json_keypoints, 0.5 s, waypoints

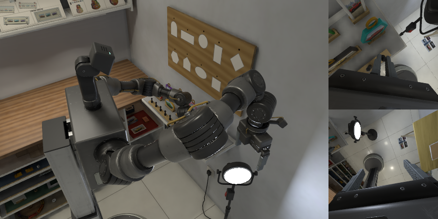R 502 -382 519, 0 0 -100, 0 -100 0, 110. L 598 124 80, 33 -22 -92, -61 -79 -3, 13. Base. Camera 30 -828 1209, 27 72 -63, 93 -37 -3
{"right": {"points": [501.8, -382.6, 639.1, 501.7, -317.4, 519.2, 501.7, -447.4, 519.0]}, "left": {"points": [558.4, 150.3, 190.2, 588.0, 110.9, 79.5, 607.9, 136.9, 80.4]}, "base": [0.0, 0.0, 0.000]}

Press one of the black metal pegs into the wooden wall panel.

{"right": {"points": [501.3, -382.6, 639.4, 501.3, -317.5, 519.4, 501.2, -447.5, 519.3]}, "left": {"points": [532.6, 141.0, 289.4, 619.8, 119.7, 209.1, 629.9, 134.2, 218.7]}, "base": [0.0, 0.0, 0.001]}
